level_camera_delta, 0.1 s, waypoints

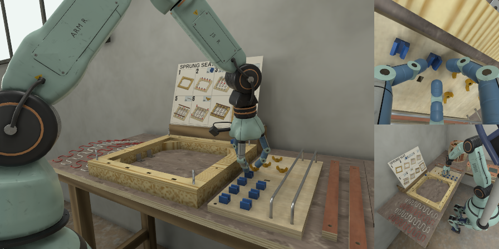R 170 242 647, 11 98 15, 56 -19 81, 31, tips 0 -23 147, 20 12 146, -20 12 147. Base. Camera 283, -1 18 98, 100 4 0

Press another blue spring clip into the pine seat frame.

R500509500500501500501t500500500i500500500m500500500 B500500500
